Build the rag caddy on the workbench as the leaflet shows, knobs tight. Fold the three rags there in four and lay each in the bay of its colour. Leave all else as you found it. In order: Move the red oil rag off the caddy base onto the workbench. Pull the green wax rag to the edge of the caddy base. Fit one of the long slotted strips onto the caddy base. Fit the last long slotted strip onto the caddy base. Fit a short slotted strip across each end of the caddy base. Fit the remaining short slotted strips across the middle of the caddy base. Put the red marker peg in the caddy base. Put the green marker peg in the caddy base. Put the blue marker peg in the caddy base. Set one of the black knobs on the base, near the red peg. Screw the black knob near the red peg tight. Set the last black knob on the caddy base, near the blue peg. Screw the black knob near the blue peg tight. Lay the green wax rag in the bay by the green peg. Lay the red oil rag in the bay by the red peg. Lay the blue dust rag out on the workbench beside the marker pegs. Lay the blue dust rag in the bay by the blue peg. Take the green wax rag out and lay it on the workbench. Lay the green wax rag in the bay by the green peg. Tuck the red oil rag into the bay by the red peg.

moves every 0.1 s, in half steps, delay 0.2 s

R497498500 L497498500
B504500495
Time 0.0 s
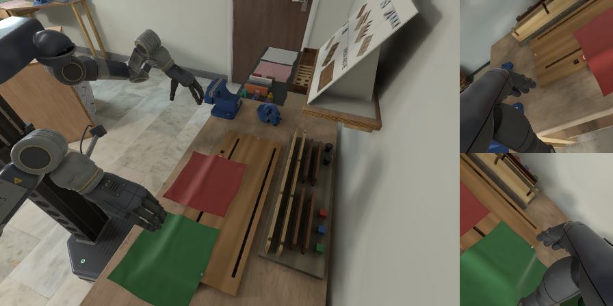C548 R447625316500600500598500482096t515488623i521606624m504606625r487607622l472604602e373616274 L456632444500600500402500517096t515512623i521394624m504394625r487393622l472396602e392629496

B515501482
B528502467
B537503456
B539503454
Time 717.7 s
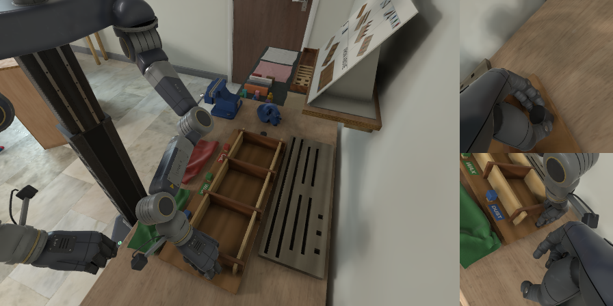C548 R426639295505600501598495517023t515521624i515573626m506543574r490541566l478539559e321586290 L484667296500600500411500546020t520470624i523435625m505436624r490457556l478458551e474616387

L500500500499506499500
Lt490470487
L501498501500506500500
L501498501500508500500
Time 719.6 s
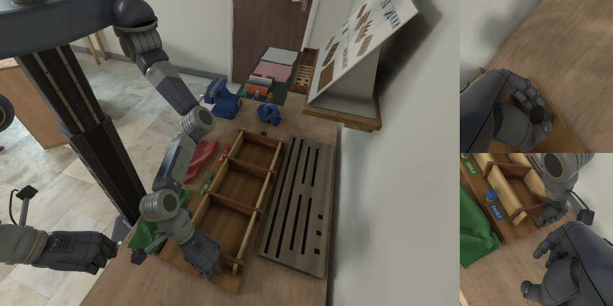C548 R426639294505600501598495517023t515521624i515573626m506543574r490541566l478539559e321586290 L484667296500600500416500555021t520471624i523435625m505435625r490457556l478458551e475617389

Lt499503500i500496500m500496500
Lt497510500i500491500m500491500r500502503l501502502
Lt496510500i500494500m501492500r500503504l501503503
Lt496506500i500496500r500502506l500501504
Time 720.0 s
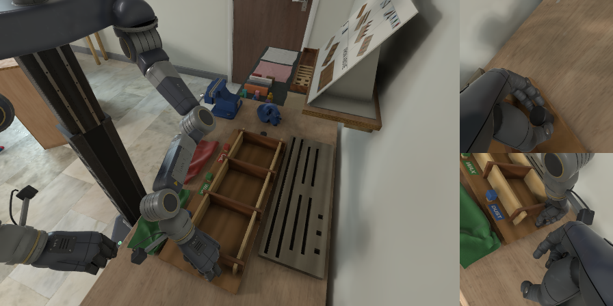C548 R426639294505600501598495517023t515521624i515573626m506543574r490541566l478539559e321586290 L484667296500600500417500555029t520475624i523430625m505431625r490457556l478458551e475617389

Lm501498501l500501503
hold
Lr500500502l500500502
Lr500500502l501500502
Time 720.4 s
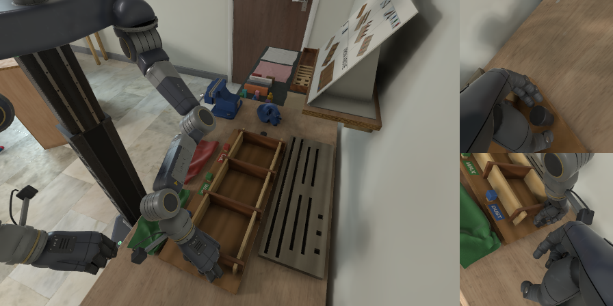C548 R426639294505600501598495517023t515521624i515573626m506543574r490541566l478539559e321586290 L484667296500600500417500556044t515483624i523425625m506424625r490460563l478461556e475617389

Lr500500502
Li500499501r500500502l501500502
Lt500501501m500499500
L500478503
L500454503t500502501i500498500m500497500l500500501
L500442506t500502500i500497500
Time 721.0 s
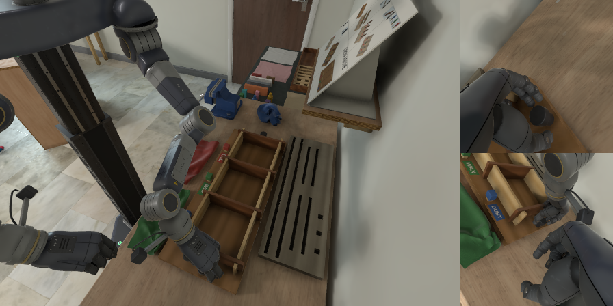C548 R426639294505600501598495517023t515521624i515573626m506543574r490541566l478539559e321586290 L484665296500600500417500556045t515484625i523423626m506423626r490460566l479461559e475617389

L499444510499504501500
L499450513500508500500t500503500i500496500m500497500
L499456513500508500500t500502500i500498500m500498500
L499458513500508500500t500505500i500496500m500496500e517486505
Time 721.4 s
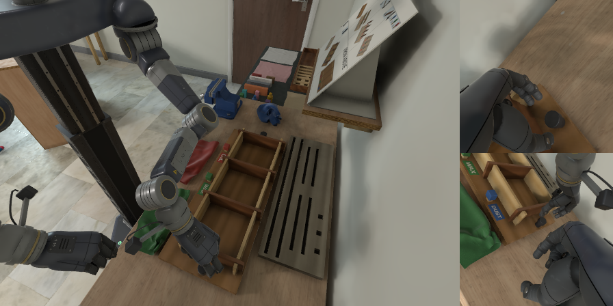C548 R426639294505600501598495517023t515521624i515573626m506543574r490541566l478539559e321586290 L484653297500600500419500558051t515486625i523420626m506420626r490460566l479461560e478614390

L498458511500508500500
L499472510
hold
L499498504
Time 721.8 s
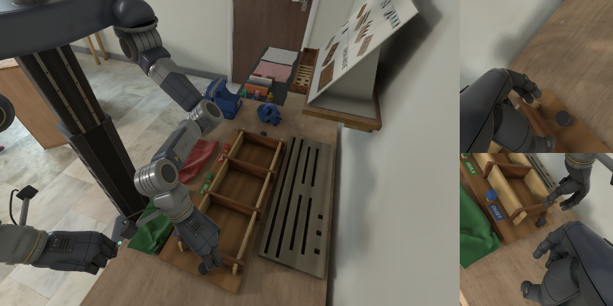C548 R426639294505600501598495517023t515521624i515573626m506543574r490541566l478539559e321586290 L483646299500600500422500562059t515490625i523416626m506416626r490460566l479461560e481612391

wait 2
B498500507
B495499523
B492498540
B489497553
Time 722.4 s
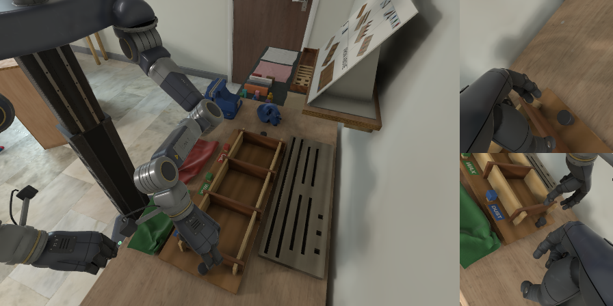C548 R427639295505600501598495519023t515521624i515573626m506543574r490541566l478539559e323586288 L485646301500600500420500561059t515491625i523416626m506416626r490460566l479461560e480612395

B487497561
B487497563
B488497558
B490497547
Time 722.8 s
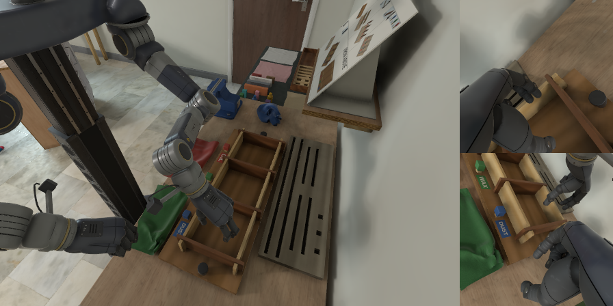C548 R439639306505600502594495535023t515521624i515573626m506543574r490541566l478539559e339586282 L495645321500600500411500547059t515491625i523416626m506416626r490460566l479461560e475612414

B493498531
B497500513
hold
hold
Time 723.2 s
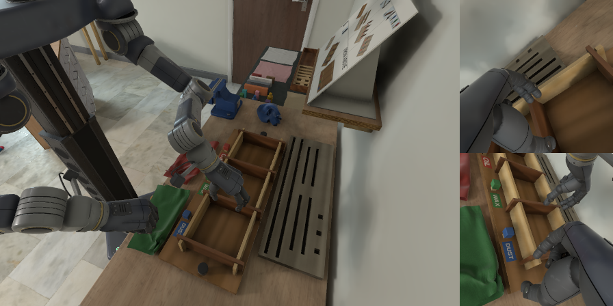C548 R447639315505600502588495546023t515521624i515573626m506543574r490541566l478539559e348586279 L500645337500600500406500535059t515491625i523416626m506416626r490460566l479461560e470612424

L500498503
hold
hold
hold
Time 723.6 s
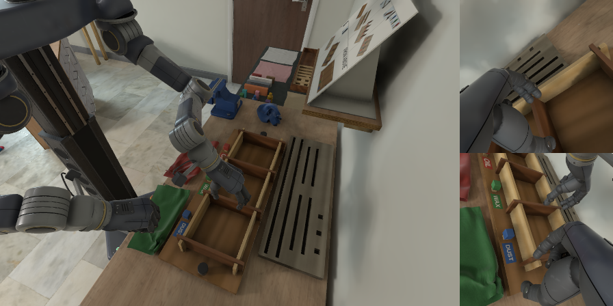C548 R447639315505600502589495546023t515521624i515573626m506543574r490541566l478539559e348586279 L500646337500600500406500535059t515491625i523416626m506416626r490460566l479461560e470612424

hold
hold
Li500498500m500499500
Lt500505500i500493500m500496500r500501505l500500501
Lt500513500i499486500m499489500r499498527l501502514
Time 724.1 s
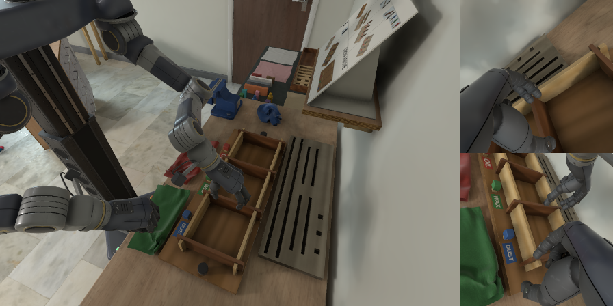C548 R447639315505600502589495546023t515521624i515573626m506543574r490541566l478539559e348586279 L500645337500600500406500535059t515491625i523416626m506416626r490460566l479461560e470612424

Lt500518499i498485500m499483500r497471551l499490538
Lt500516498i498487498m498483499r498443547l493458545
Li499493498m499489499r499445524l492438526
Lt500503499r500467504l495452504
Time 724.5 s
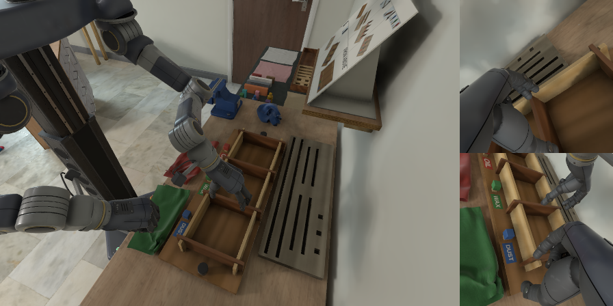C548 R447639315505600502589495546023t515521624i515573626m506543574r490541566l478539559e348586279 L500645337500600500406500535091t515507624i522399626m505401626r488445611l479458591e470612424

Lr500485498l500477494
Lr500491498l500490495
Lr500494499
Rt500496501i500505501m500500504r500499501
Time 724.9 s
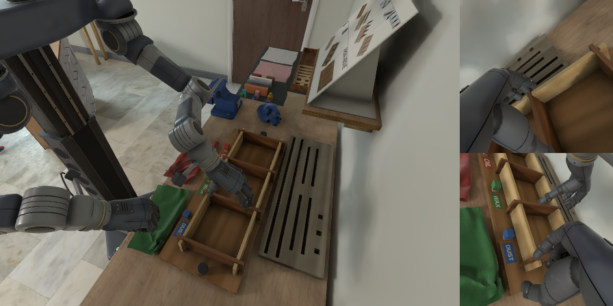C548 R447639315505600502589495546023t515521624i515573626m506543574r490541566l478539559e348586279 L500645337500600500406500535096t515512623i521394624m504394625r488397622l472400604e470612424

Rt500486502i501515502m499502520r500497512l501498505
Rt500476501i503523500m498522542r499508537l501500526
Rt500474498i504521498m498555544r497542552l497524546
Rt500481497i502514498m499552527r498568538l492560537
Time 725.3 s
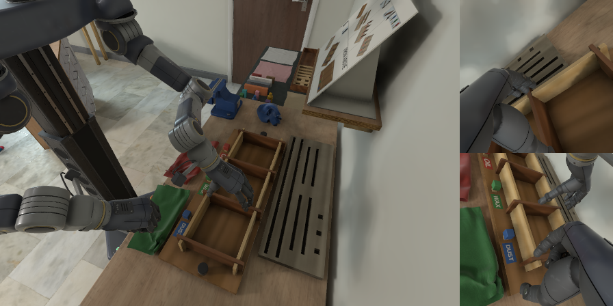C548 R447639315505600502589495546038t515511626i516585627m505543589r490537575l479537563e348586279 L500645337500600500406500535096t515512623i521394624m504394625r488393622l472395602e470612424

Ri503509498m500533507l493561513
Rm500516500r500522500l497534497
Rm500509499r500507498l500511496
Rr500504499l500504498
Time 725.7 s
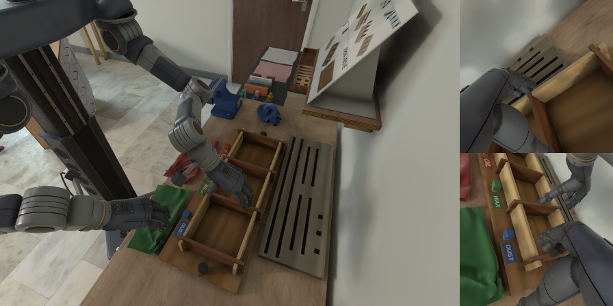C548 R447639315505600502589495546096t515488623i520604625m504599626r487603623l472596606e348586279 L500645337500600500406500535096t515512623i521394624m504394625r488393622l472395602e470612424

Ri500501500l500504498
Rt500503501i500498501m500498500r500499500l500501500 Lt500497501i500503501m500503500r500503500l500503502
Rt500501500i500499500m500499500r500499500l500502499 L495498512500504500500t500499500i500500501m500501500r500501500l500501500
R496498504500498500500t500501500i500499500m500499500r500499500l500501500 L492496525500512500500t500497501i500502501m500503500r500502500l500502501
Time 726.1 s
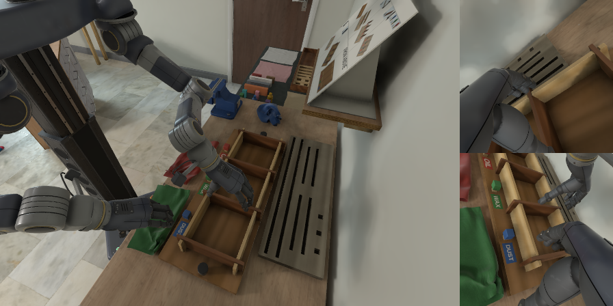C548 R447639315505600502589495546096t515488623i521605624m504606625r487606621l472603603e348586279 L500645337500600500406500535096t515512623i521395624m504394625r488394622l472396602e470612424

R495498506499494501500 L487494539500520500500t500501500i500501500m500500501r499500500l500499500
R495498509499494501500t500502501i500498501m500497500r500498500l500499501 L480492552500526500500t500499500m500501500r500502500l500499499
R495498509499494501500t500501501i500499501m500498500 L479492559500530500500i500499500r500501500
R492498509499492501500t500502501i500498501m500498500r500498500l500498501 L479492559500530500500t500498501l500498499
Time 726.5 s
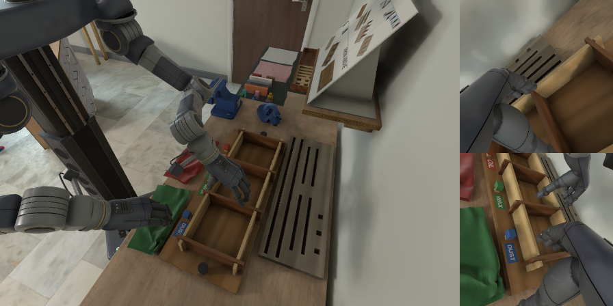C548 R446639316504600502587495549096t515489623i521604625m504604625r488605621l472604603e348585279 L498644344501600500412501548096t515511623i521400626m504396625r487396622l472398604e470616433

R493498507499492501500 L479492559500530500500i500498499m500501500r500501500l500502501
R495500506499494501500i500501499m500499500r500499500 L479492559500530503500t500498501m500502500l500499499e491512567
R495500506499494501500t500503501i500501500m500499500r500499500l500501499 L481492558501532501500t500497501i500501501r500502500l500502501
R493498507499492501500t500508502i500498501m500497501r500498500l500501500 L481494558500532500500t500492502i500504502m500503501r500503500l500501501
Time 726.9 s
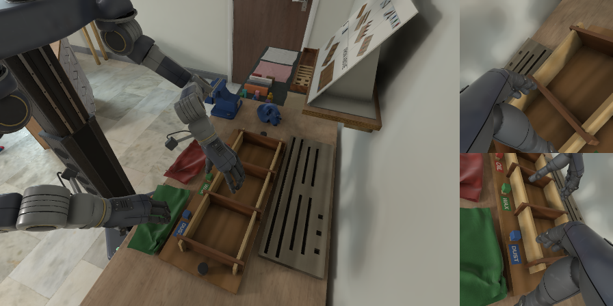C548 R445639317503600502584497554096t515491624i521602626m504602625r488603621l473599605e349585279 L493643357500600500426501567095t515508624i521398625m504398625r487397622l472399604e468620448

R493498507499492501500t500501500i500501499m500499500r500498500 L479494559500530500500t500498501i500503501m500501501r500502500
R493498507499492501500t500505501i500498500m500498500r500497500l499501500 L479492559501530501500t500493501i500506501m500503500r500502500l500502501
R493498507499494501500t500499499i500501499m500498500r500498500 L478492558501530501500t500504499i500499500m500499500
R493498507499494501500t500500499i500502499m500498500r500498500l500499501 L478492558500530503500t500497501i500501500m500502500r500502500l500502501
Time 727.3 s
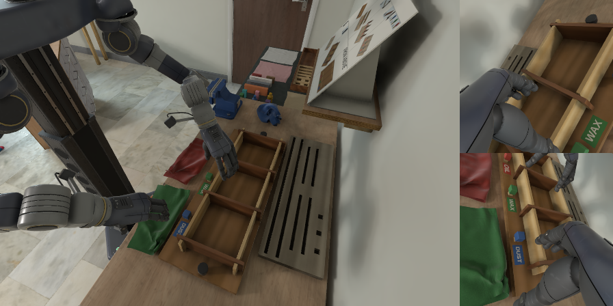C548 R444639318502600501581498558088t515496625i521598627m504600625r488600621l472600605e349585278 L489641369501600500444501583086t515502626i521402627m504400626r487400622l472400605e463623462

R492500509499492501500m500498500 L479492559499530501500t500502499i500500499l501500500e476500551
R493500507499492501500t500500499m500498500r500498500l500499500 L481492558500530500500t500498500i499500500m500501500r500502500l500502501
R493500507500492500500t500501500 L479496554501530501500t500494501i500499500m500502500
R495500509500490500500m500498500r500498500 L476500548501532501500t500500499i500495498m500503500r500502500
